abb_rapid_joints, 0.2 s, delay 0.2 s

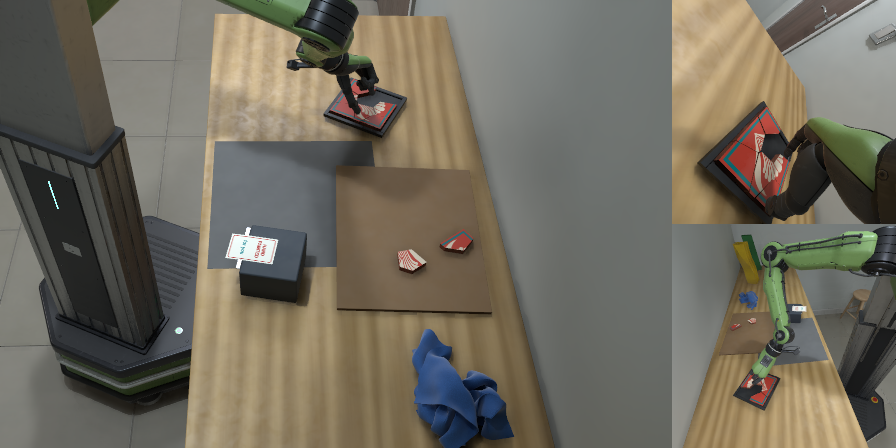R joints -51 85 114 -51 70, 332 -511 58, -8 -49 -87, 100 -8 -4, 42, tips 15 8 124, 15 86 125, 6 44 74, -10 40 66. Torso joints 763. Base. Camera -972 -904 1231, 61 20 -77, 38 -92 6
MoveAbsJ [-50.9,85.2,114.3,-50.7,69.8], vmax, fine, tool0;
g_MoveTo 41.7;
Set_thumb [14.6,7.9,124.0];
Set_index [14.7,85.7,125.3];
Set_middle [6.4,43.5,73.7];
Set_ring [-10.0,40.2,65.7];
Set_torso [762.7];
Set_base [0.0,0.0,0.0];

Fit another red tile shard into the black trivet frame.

MoveAbsJ [-48.8,88.5,105.1,-44.3,74.1], vmax, fine, tool0;
g_MoveTo 49.6;
Set_thumb [14.6,2.4,124.0];
Set_index [14.7,90.7,125.2];
Set_middle [6.4,43.5,73.8];
Set_ring [-10.0,40.7,65.3];
